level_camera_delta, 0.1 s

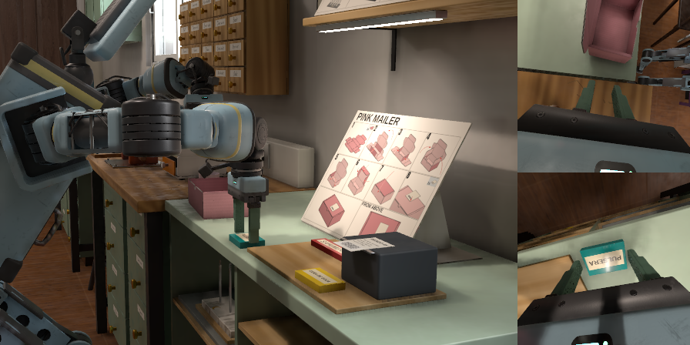R -25 336 1382, 0 100 0, -34 0 94, 83. L -149 186 1952, 14 87 -48, -96 0 -27, 32. Base. Camera 362, 0 15 99, 100 0 0

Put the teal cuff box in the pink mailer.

R500511500500500500500
